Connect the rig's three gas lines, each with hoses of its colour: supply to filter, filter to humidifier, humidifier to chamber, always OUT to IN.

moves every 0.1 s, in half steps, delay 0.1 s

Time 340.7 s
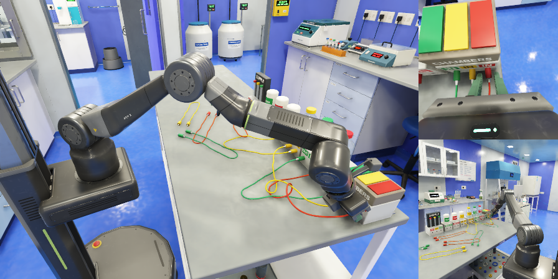C532 R595627364554583515526500403026e487542397

R485464496
R472450511500496500500
R462446539500490500500
R455456571500484500500
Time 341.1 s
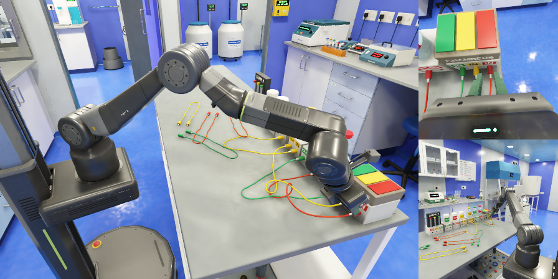C532 R591620365553583516528500404026e485536397

R452474597499478502500
R454490614499474502500
R455496618499472502500
R455498618499472502500
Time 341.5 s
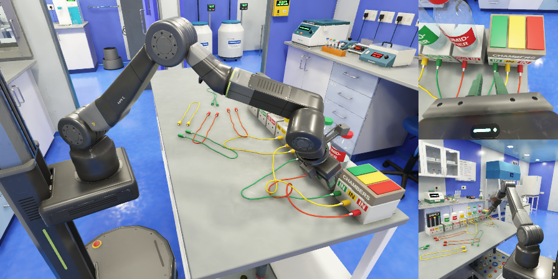C532 R582615387549584524544500410026e477523406

R455498618499474502500
R455498618499474502500
R455498616499472502500
R455498616499472502500
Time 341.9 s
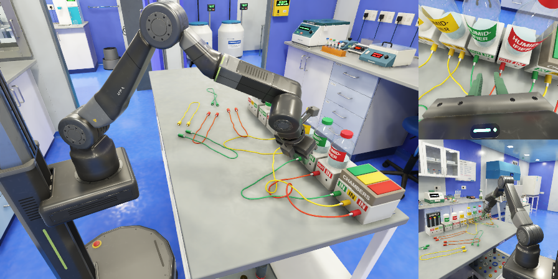C532 R572615413543584533561500421026e472515416

R455498616499474502500
R455498616499474502500
R453498616499472502500
R453498616498472501500
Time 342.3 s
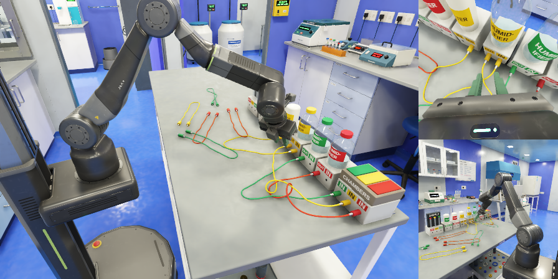C532 R563615438534585540576500435026e468510427

R453498616498474501500
R455498616499474502500
R455498616499474502500
R453500616499472502500
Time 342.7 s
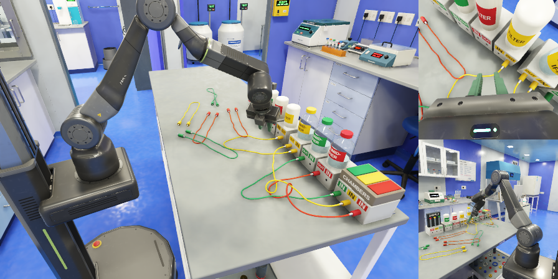C532 R553615464525586545588500452026e464508437

R454498614498472499500
R454498614498474499500
R453498616499474502500
R456498614499474502500
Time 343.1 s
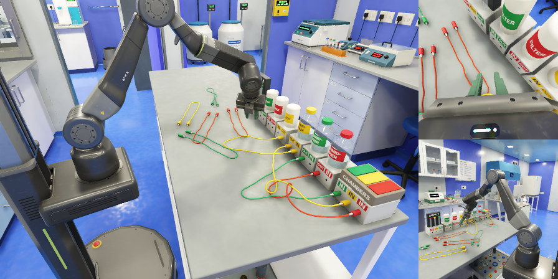C532 R543615489515587547596500470026e461507449

R456498612498474499500
R454498614498472499500
R454498614500472500500
R455500608500474500500
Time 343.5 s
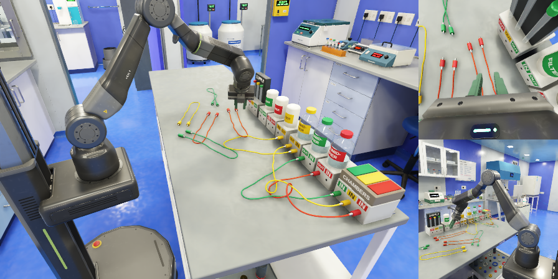C532 R533615515505588548600500491026e458509460

R457504602499476502500
R465508588500480500500
R473516567500484500500
R482518541500490500500
